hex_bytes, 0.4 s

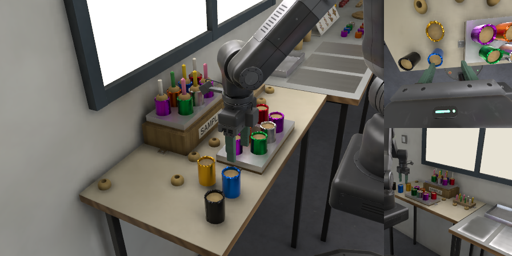R 79 496 739, 1 100 0, 52 -1 85, 64. Base. Camera 607, -3 50 86, 100 7 0

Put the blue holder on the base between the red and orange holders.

80C65A88D8008008006A5800800800
